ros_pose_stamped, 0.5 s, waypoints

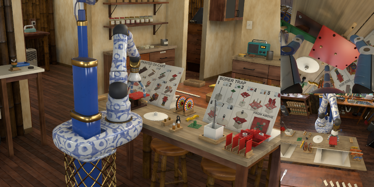R 392 221 97, -4 -1 -100, 100 -1 -4, 132, tips 0 -75 147, 64 37 147, -64 37 147. Base. Camera -1136 -1380 751, 68 68 -28, 71 -70 1
pose: {position: {x: 0.3924, y: 0.2212, z: 0.0967}, orientation: {x: -0.710, y: -0.704, z: 0.020, w: 0.011}}
gripper: {position: 0.1324}
thumb: {thumb_x: 0.0000, thumb_y: -0.0748, thumb_z: 0.1470}
index: {index_x: 0.0640, index_y: 0.0369, index_z: 0.1471}
middle: {middle_x: -0.0644, middle_y: 0.0366, middle_z: 0.1471}
base: {forward: 0.0000, left: 0.0000, turn_left: 0.000}

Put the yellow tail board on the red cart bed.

pose: {position: {x: 0.3923, y: 0.2214, z: 0.1109}, orientation: {x: -0.710, y: -0.704, z: 0.020, w: 0.011}}
gripper: {position: 0.1369}
thumb: {thumb_x: 0.0000, thumb_y: -0.0764, thumb_z: 0.1468}
index: {index_x: 0.0660, index_y: 0.0378, index_z: 0.1468}
middle: {middle_x: -0.0664, middle_y: 0.0385, middle_z: 0.1463}
base: {forward: 0.0002, left: -0.0001, turn_left: 0.000}
